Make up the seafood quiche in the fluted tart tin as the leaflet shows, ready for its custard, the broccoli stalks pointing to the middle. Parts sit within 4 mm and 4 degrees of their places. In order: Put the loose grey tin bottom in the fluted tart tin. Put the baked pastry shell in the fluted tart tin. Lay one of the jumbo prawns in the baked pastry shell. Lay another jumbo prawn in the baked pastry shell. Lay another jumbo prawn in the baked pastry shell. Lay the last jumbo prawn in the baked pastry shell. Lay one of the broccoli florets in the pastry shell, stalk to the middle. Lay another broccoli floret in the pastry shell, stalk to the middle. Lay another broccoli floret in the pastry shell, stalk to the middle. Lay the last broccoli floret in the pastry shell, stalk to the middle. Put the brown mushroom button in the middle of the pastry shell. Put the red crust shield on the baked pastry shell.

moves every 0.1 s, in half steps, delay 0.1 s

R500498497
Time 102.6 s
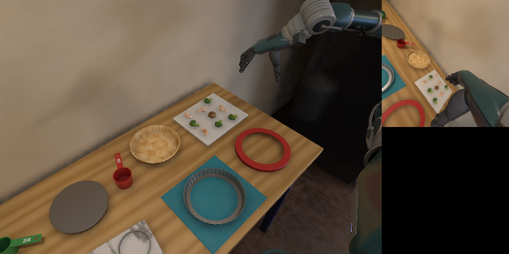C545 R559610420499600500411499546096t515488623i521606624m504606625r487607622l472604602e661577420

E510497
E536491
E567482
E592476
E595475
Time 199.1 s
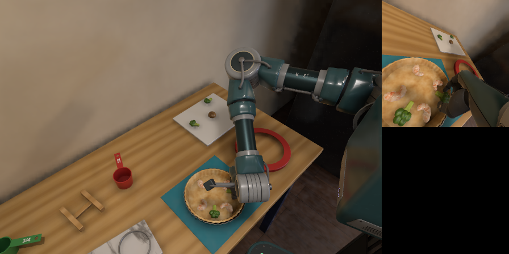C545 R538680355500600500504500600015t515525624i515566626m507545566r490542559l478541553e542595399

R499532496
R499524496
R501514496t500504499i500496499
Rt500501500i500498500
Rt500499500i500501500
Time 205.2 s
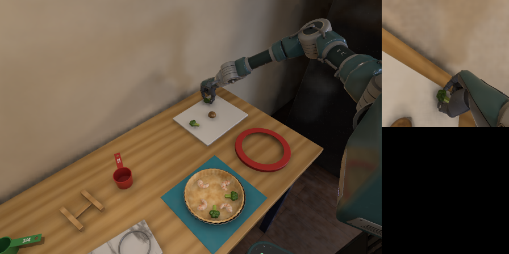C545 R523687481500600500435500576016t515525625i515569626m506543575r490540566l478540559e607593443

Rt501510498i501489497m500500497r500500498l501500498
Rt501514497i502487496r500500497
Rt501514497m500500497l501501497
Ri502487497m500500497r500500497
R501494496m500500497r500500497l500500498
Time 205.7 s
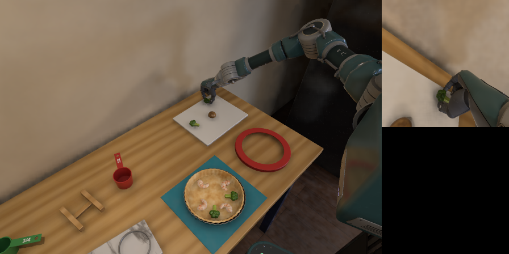C545 R523687481500600500435500576015t515526624i515567625m507544571r490540563l479540557e607593443

R501480496m500500497l500500498
R499462484500504500500t501511497i501489497m500500497r500500497l500500498
R497442461500508500500t501507498i501493498m500500497l500501498
R494446431500512500500t501506499i501494499m500500497r500501498l500501498
R489464403500516500500m500501498
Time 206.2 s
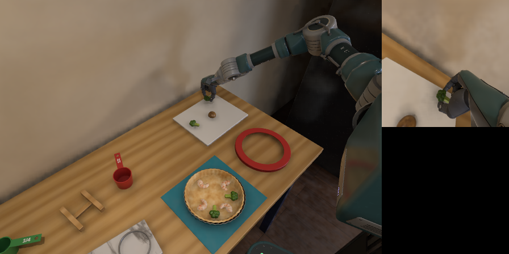C545 R523679476500600500438500578015t515526624i515567625m507544566r490540559l478541553e610591443

R486486385499518498500t501508498i501492498r500501499e483492499
R484496377499520498500t500510498i501490498m500501499r500501499l500500499
R484498379499520498500t500511497i501489497m500500499
R486500379499520498500t501512497i502488497r500501499
R487498381500520500500t501513497i502487496m500500499r499501499
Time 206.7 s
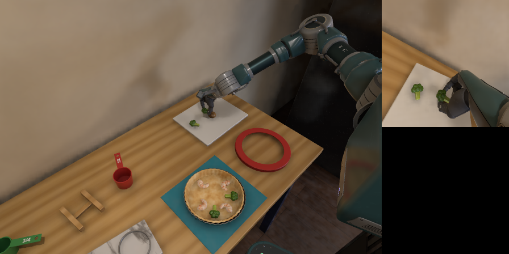C545 R519676448500600500452500587015t515526624i515567625m507545564r490542557l478541552e606589443

R486500379502520499500l500501499
R486500379501520498500r500501499e418510479
R486500379499520498500r500501499e412508472
R484500379499520498500e412518466
R486500379500520500500t501511498i501490498e412524460
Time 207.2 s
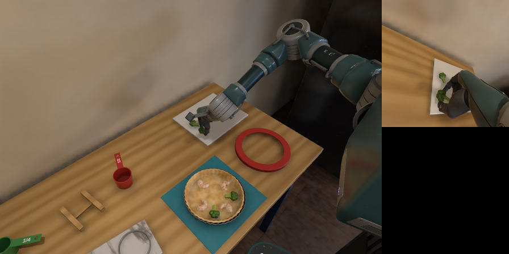C545 R515676418500600500468500595015t515526624i515567625m507545563r490543556l478542551e587592438

R486500379500520500500t501510498i501491498
R487500381500520500500t501512498i501490498
R485500381499520498500t501510498
R485500381499520498500t501511497i502489497
R486500379500520500500t501512497i502487497e410506417
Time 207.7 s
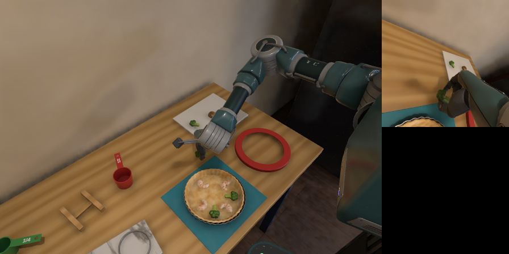C545 R511677385500600500487500599015t515526624i515568625m507545563r490543556l478542551e561600422

R486500379500520500500t501513497i502486497e406480405
R485498390502520499500e422490409
R487502404500518500500e444512419
R492508425500514500500e465522440
R494512447500508500500
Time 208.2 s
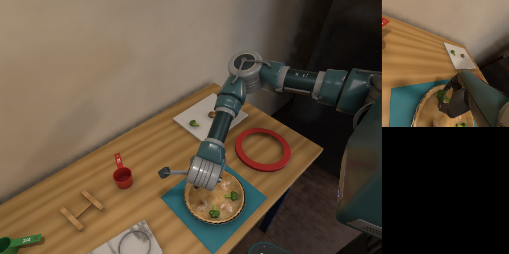C545 R508677361500600500502500600015t515526624i515567626m507545563r490543556l478542551e545600404

R499512469t501512497i502488497
R500510487t501508498i502492498
R501506498t500506499i501494499m500500501r500500501l501499501
hold
Rt501506499m500500502r500499502l501499502
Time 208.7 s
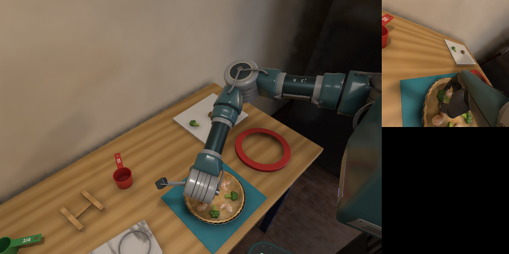C545 R507679355500600500505500600016t515526624i515568626m507545564r490543557l478542551e542603398

hold
hold
R503510497
R508522498
R508530498
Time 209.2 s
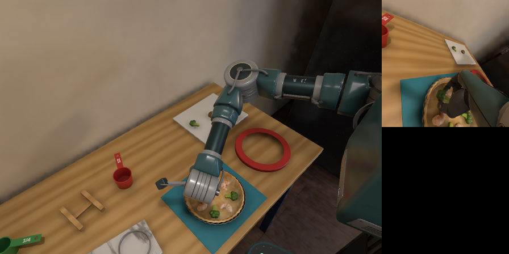C545 R508681355500600500504500600016t515526624i515568626m507545565r490542558l479541553e542603398

R503530497
R501522498
R501512498t500505499i501495499m500500501
Rt500502500i500498500m500500501
Rt500499500i500501500m500500499
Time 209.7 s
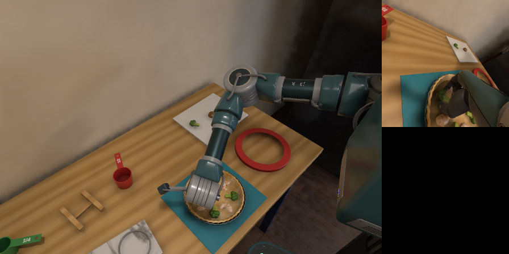C545 R508686355500600500504500600016t515525624i515568626m507545565r490542558l479541553e542607397

Rt500499500i500501500m500500499
Rt500498500i500502500
Rt500497500i500502500
Rt500496500i500505500m500500502r500500501l500500501
Rt500498500i500503500m500499505r500499504l500498503
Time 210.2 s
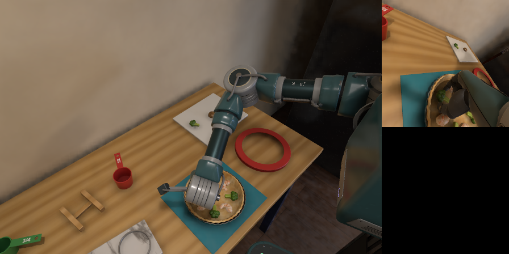C545 R508686355500600500504500600020t515522625i515571626m507545565r490542558l479541553e542607396

Rm500499507r500499505
Ri500499499r500499505l501499503
Rm499500504r500499503l501499502
Rr500500502l500500502
Rm500500502r500500502l500500502
Rm500500501
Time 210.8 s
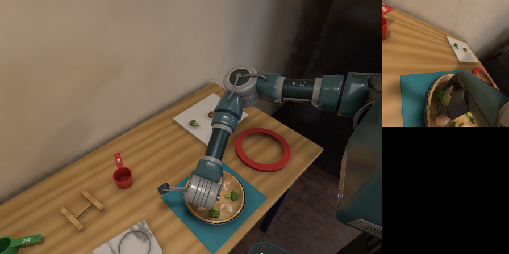C545 R508686355500600500504500600022t515521625i515573625m506543573r490540565l479539558e542607396

Rl500500502
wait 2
R501480498
R503460497t500501500i500499500
R515452493500506500500t501505499i501496500r500500499l501500499e495466506
R531462486500514500500t500501500i500499500r500499500l501500500e491462497
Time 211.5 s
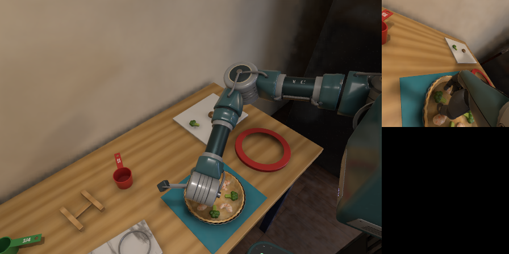C545 R509681355500600500505500600021t515521625i515572625m506543574r490540566l478539560e542605397

R549472477500524500500e488464489
R566480469500532500500e486464481
R573488465502536499500e488476483
R570494468501536498500r500501500e491494484
R561502473499530498500e497512490
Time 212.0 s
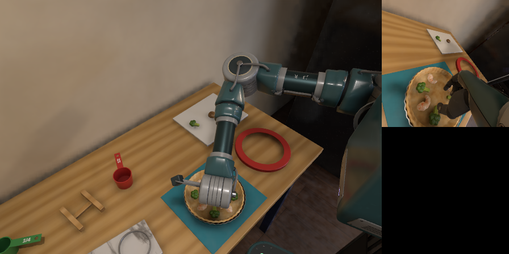C545 R523676349499600500528500596020t515522625i515572625m506543574r490540566l479539560e539596395

R548506479499524498500e501520498
R535508483500516500500
R522512489500510500500
R511510495500506500500
R505508496
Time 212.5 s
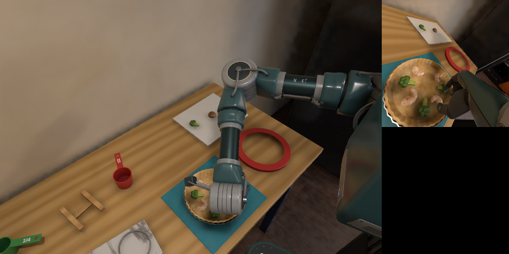C545 R532678345499600500543500590020t515522625i515572625m506543574r490540566l479539560e539599393

hold
hold
hold
R499508498
R499518496
R498530494
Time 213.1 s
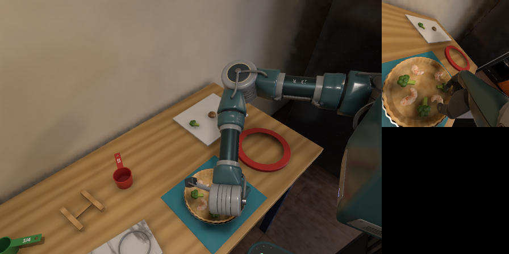C545 R532680345500600500544500590020t515522625i515572625m506543574r490540566l479539560e539601393

R498534494t500503500i500498500
R499532496t500506500i500496500
R499526498500500500500i500496500
R499516498t500505500i500496500
R502508499t500505500i500496500
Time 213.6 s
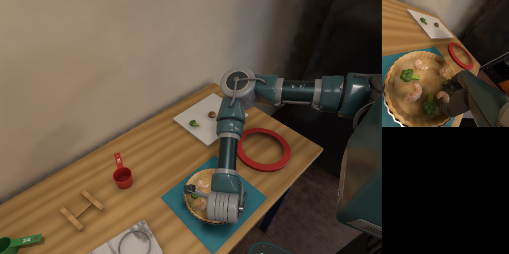C545 R532687344500600500544500590014t515527625i515568625m506543574r490540566l479539560e539605391

Rt500502500i499500500
Rt500504499i500496499r500500499l500500499
Rt501509497i501491498m500500497r500500497l500500498
Rt501513496i502487497l501500497
Rm500500497r500500497
